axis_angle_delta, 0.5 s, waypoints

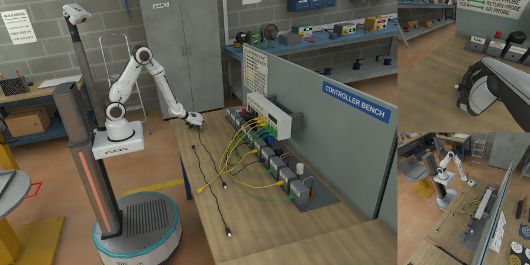R 560 214 -4, 0 43 -90, 100 -1 0, 0, tips 25 51 153, 30 83 156, 9 61 95, -14 57 85, -30 57 76. Base. Camera 284 -1569 912, 14 87 -47, 97 -22 -11

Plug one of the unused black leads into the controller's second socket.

position: 0.0 0.0 -0.1; rotation: 0.46 -0.66 -0.60 0.8; thumb: 0.2 1.8 -0.9; index: 0.0 -1.8 -1.0; middle: 0.0 0.2 -0.6; ring: -0.1 0.1 -0.5; little: 0.0 0.1 -0.4
base: 0.0 0.0 0.0
